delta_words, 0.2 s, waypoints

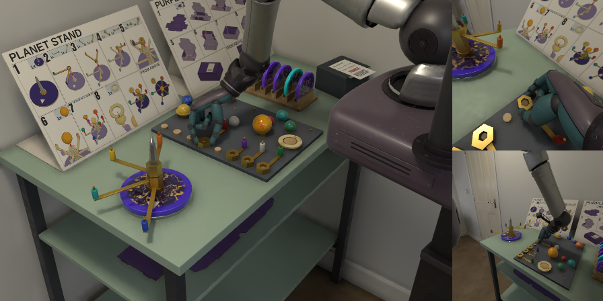R -53 738 1143, -5 91 -42, -99 0 13, 12, tips 15 27 124, 16 65 125, 6 44 71, -10 40 63, -21 39 57. Base. Camera 764, 0 56 83, 100 0 0

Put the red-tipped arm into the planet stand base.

R up 8 close 12t504535486i505467485m500500497r500500498l500500498 B500500500
